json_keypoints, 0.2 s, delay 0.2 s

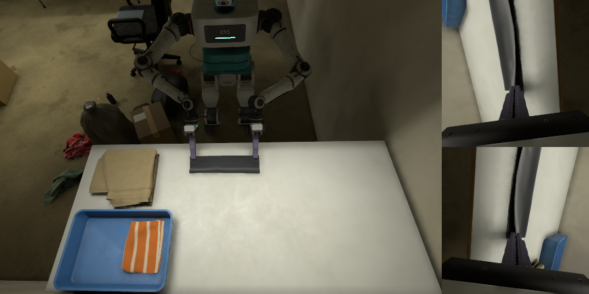R 689 -165 854, 71 0 -70, 70 0 71, 3. L 687 144 854, 71 0 -70, -70 0 -71, 2. Base. Camera 1192 35 1869, -48 -5 -88, -2 100 -5
{"right": {"points": [603.2, -165.1, 937.9, 681.1, -165.0, 845.9, 696.9, -165.0, 862.1]}, "left": {"points": [601.8, 143.4, 938.0, 679.2, 143.5, 845.7, 695.0, 143.6, 861.6]}, "base": [0.0, 0.0, 0.000]}

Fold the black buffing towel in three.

{"right": {"points": [598.6, -165.4, 923.9, 677.7, -165.5, 832.8, 694.9, -165.4, 851.2]}, "left": {"points": [597.6, 143.4, 924.7, 677.9, 143.5, 835.0, 691.8, 143.6, 849.6]}}
